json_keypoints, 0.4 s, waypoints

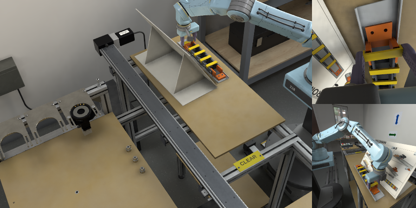R 427 -557 44, 4 1 -100, -100 1 -4, 58. Base. Camera 1260 767 1272, -30 -62 -73, -86 50 -7
{"arm": {"points": [421.6, -558.4, 164.3, 465.8, -557.8, 46.1, 387.7, -556.9, 42.7]}, "base": [0.0, 0.0, 0.000]}

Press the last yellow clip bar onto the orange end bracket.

{"arm": {"points": [425.1, -558.0, 150.4, 461.1, -557.8, 30.9, 392.5, -557.0, 29.9]}, "base": [0.0, 0.5, 0.000]}
